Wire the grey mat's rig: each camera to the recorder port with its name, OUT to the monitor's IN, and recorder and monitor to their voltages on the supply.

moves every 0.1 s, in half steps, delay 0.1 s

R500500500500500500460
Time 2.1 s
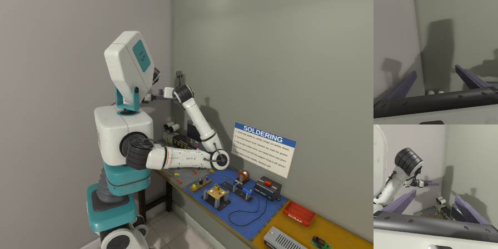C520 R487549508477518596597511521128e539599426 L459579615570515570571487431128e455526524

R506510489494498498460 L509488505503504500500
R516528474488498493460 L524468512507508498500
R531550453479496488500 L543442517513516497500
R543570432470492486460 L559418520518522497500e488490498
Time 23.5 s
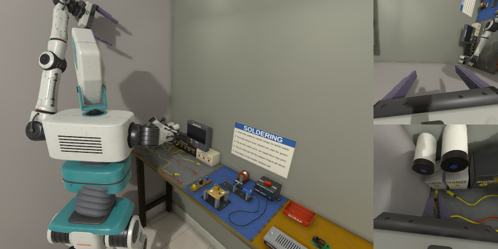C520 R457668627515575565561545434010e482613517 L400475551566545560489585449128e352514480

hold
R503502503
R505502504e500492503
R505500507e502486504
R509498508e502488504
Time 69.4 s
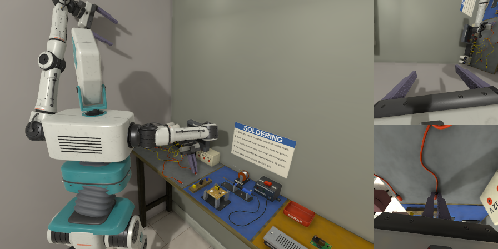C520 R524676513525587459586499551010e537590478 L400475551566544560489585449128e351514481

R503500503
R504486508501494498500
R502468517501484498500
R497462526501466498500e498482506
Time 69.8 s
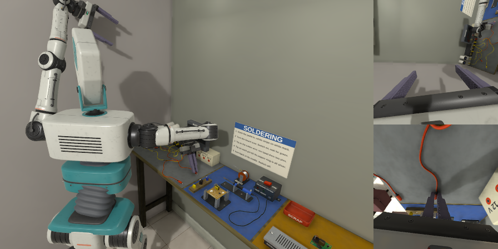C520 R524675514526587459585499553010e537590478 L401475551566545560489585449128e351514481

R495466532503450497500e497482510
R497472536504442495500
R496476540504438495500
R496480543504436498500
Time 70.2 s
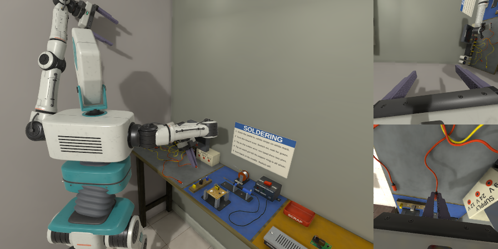C520 R524667521540588472563496578010e536587479 L400475551566545560489585449128e351514481

R495484545504436498500
R498486547506438499500
R499490548506438499500
R501496547506438499500
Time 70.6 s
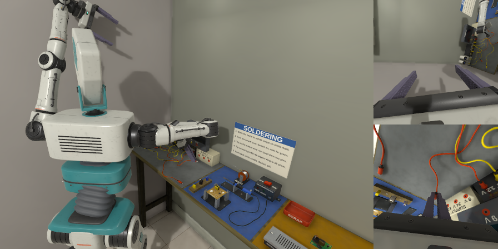C520 R523663531549587497519493598010e537585477 L400475551566545560489585449128e351514481

R503500547507436501500
R505506548506436502500
R506510546506438502500
R508514540506440502500
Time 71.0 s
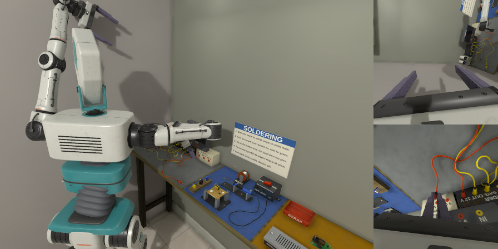C520 R523663541543587524471488595010e540586469 L401475551566545560489585449128e351514481

R511516534504446501500
R512516530504460501500
R512514523502476501500
R509510515500488500500
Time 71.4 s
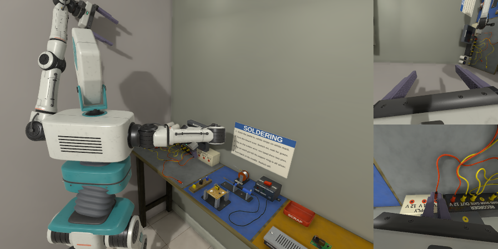C520 R525667549529586541437485576010e542587460 L401475551566545560489585449128e351514481

R507506511
hold
hold
hold
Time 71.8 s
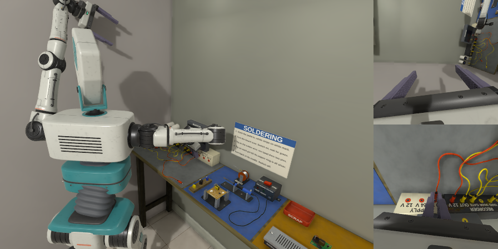C520 R527668552527586543433485573010e542587460 L400475551566545560489585449128e351514481

R503500503
R506500505
R508500506
R508500509
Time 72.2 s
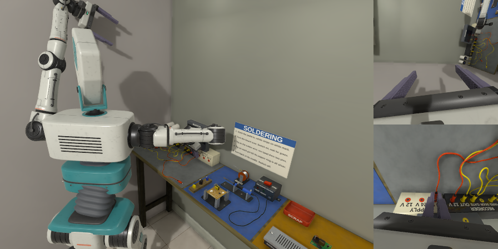C520 R528668552527586543433485573010e542587460 L401475551566545560489585449128e351514481

R508500509
R511498509
R520498516
R527498524
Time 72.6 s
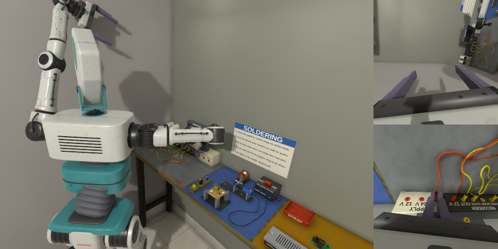C520 R529668554526587542433485573010e542587461 L400475551566545560489585449128e351514481

R531498528e497492513
R531498528
R533498529
R531498528
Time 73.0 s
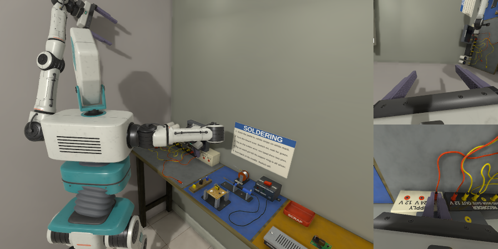C520 R530668554524588540433485573010e542586462 L399475550566544560489586449128e351514481

R517498514
R503498503
R498498499
hold
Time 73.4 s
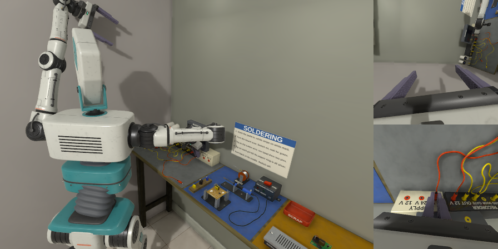C520 R530668554526587542433485573010e542586461 L401475551566545560489585449128e351514481

hold
hold
R498498499502500501514
hold
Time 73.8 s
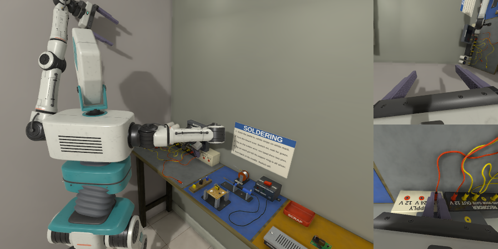C520 R530668554526586543433484573010e542586461 L401475551566545560489585449128e351514481

hold
R498498499
hold
hold
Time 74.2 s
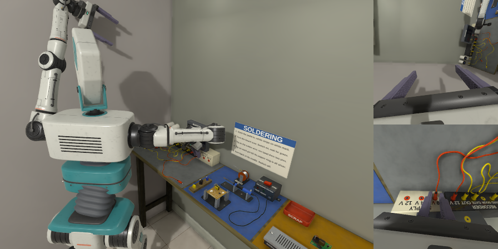C520 R529668554526586543433484573024e542586461 L400475551566545560489585449128e351514481

R500496497
R495478491498502499500
R488458480498506499500
R479446460498526499500
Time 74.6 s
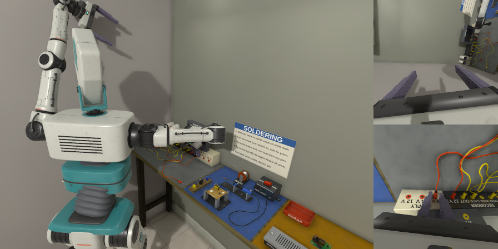C520 R529665553527586543434484573024e542586460 L401475551566545560489585449128e351514481

R467444439496548499500
R458458422493560499500
R452476410491564498500
R452490404491564498500
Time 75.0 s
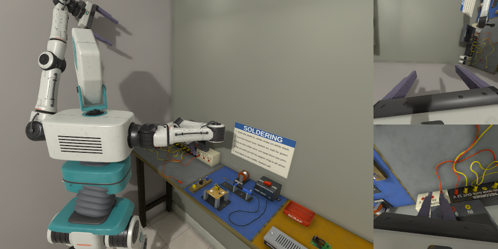C520 R521654538540587528464487592024e542584462 L400475551566545560489585449128e351514481

R451500401492564501500e486492548
R451510401492564501500e486494545
R453516402492564501500e486500540
R454524401492566504500
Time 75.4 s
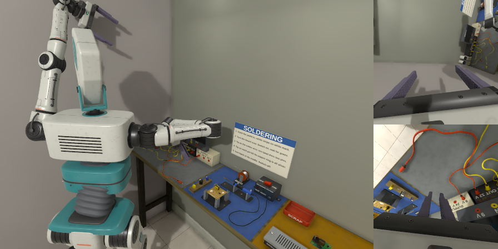C520 R511655517547588502510492599024e539583471 L400475551566545560489585449128e351514481

R455528404493566505500
R458536406493564505500
R463540416493558505500
R475538433495544503500
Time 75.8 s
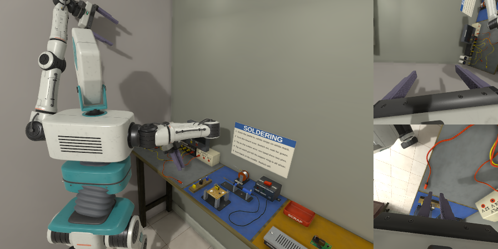C520 R503660499541589479551496586024e538586475 L401475551566545560489585449128e351514481

R487534453497530503500
R496524473
R500514487499504502500
R501506496
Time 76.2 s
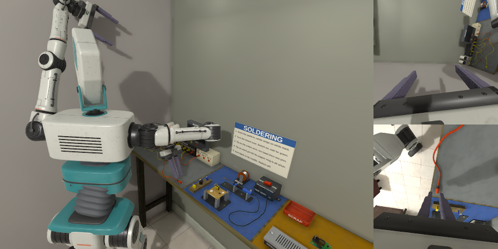C520 R499668488533589468570500571024e539588472 L401475551566545560489585449128e351514481

hold
hold
R506514502
R510526503
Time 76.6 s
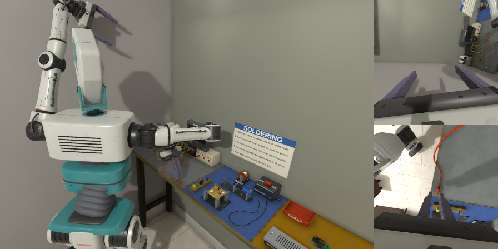C520 R499668488533589468570500571024e539589471 L400475551566545560489585449128e351514481

R509530502502500501500
R504530501
R502524501
R500514500500498500476
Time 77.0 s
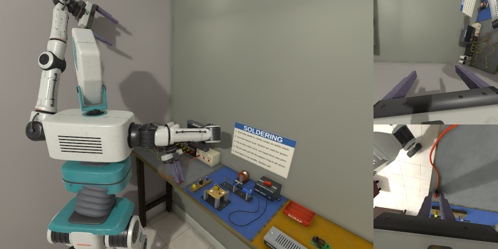C520 R501675488532589468570500571024e539590471 L401475551566545560489585449128e351514481

R500506500
R500504500
hold
hold
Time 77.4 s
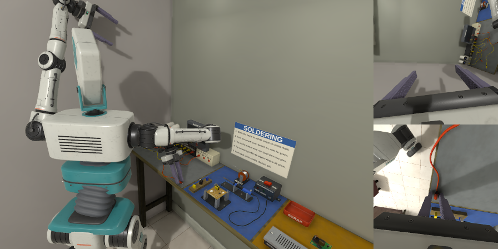C520 R501676488532589468570500572012e539591471 L400475551566545560489585449128e351514481

hold
R502500501
R506484508500496500500
R515462517501486498500
R527452530501468498500e503478490
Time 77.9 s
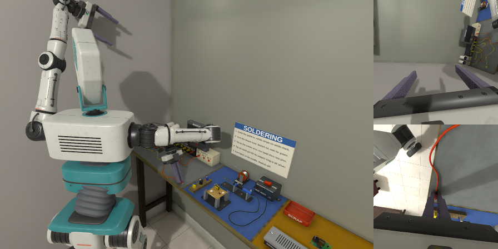C520 R502675489533589469569500573010e539590471 L401475551566545560489585449128e351514481

R540454546501450498500
R551464557501442498500
R556472561501438498500
R558480565503436497500
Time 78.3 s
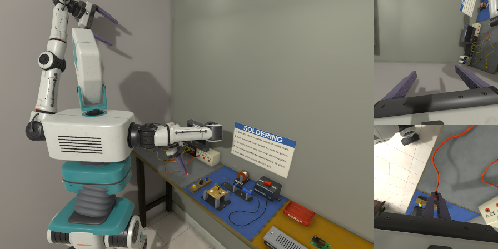C520 R508666496540589480546499589010e541586467 L400475551566545560489585449128e351514481

R558488568504436498500
R560496569503436500500
R561500568503436500500
R561506568503436500500
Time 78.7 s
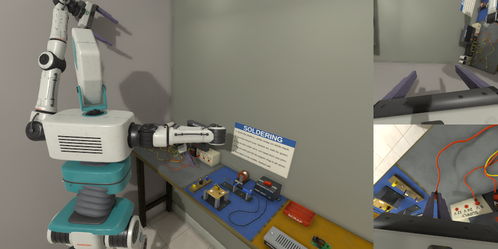C520 R522662513544589505494497600010e543586456 L400475551566545560489585449128e351514481

R558512565503436500500
R553518561504438501500
R550522556504444501500
R540520543503460500500
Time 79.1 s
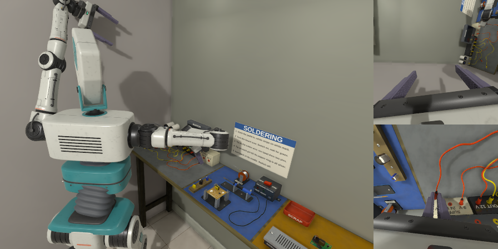C520 R535665527536589527449495586010e543586444 L400475551566545560489585449128e351514481

R526516529500478500500
R515510517500490500500
R508506509
R505502504
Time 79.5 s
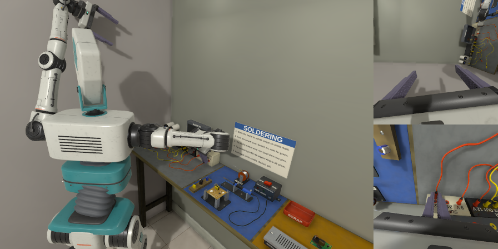C520 R542668534530589534433494574010e543586442 L400475551566545560489585449128e351514481

hold
hold
hold
R503500503
R505500507
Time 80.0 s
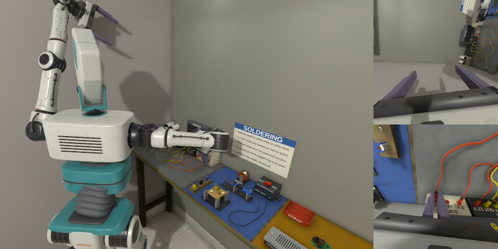C520 R542668535530589535433494574010e543586443 L400475551566545560489585449128e351514481

R506500508
R509500508
R509500508
R511500509
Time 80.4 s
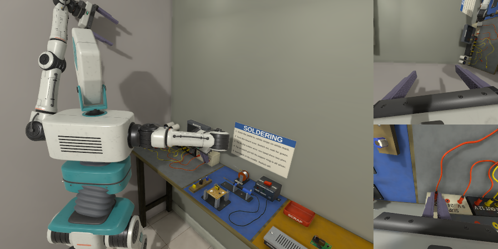C520 R544668536530589534433494574010e543586444 L400475551566545560489585449128e351514481

R519500518
R527498524
R530498527
R531498528
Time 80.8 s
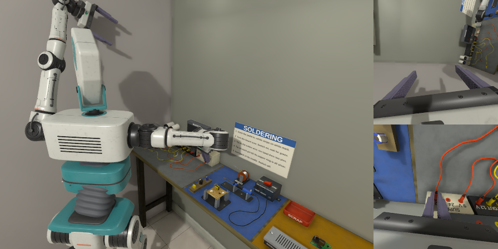C520 R545668538529590533433494574010e543586446 L400475550566544560489585449128e351514481

R533498529
R531498528
R517498514
R502498501 L509502508
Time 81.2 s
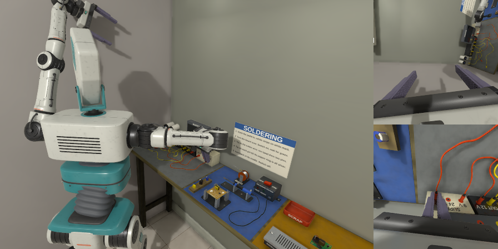C520 R545668538527591531433495574010e543586447 L399475550566544560489586449128e351514481

R498498499507500495500
hold
hold
L497500500
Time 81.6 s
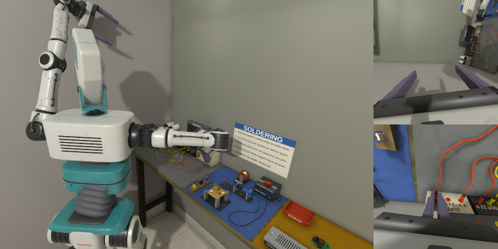C520 R545669538530589534432494574010e544586445 L401475551566545560489585449128e351514481

R498496499500500500514
hold
hold
hold
R498498499
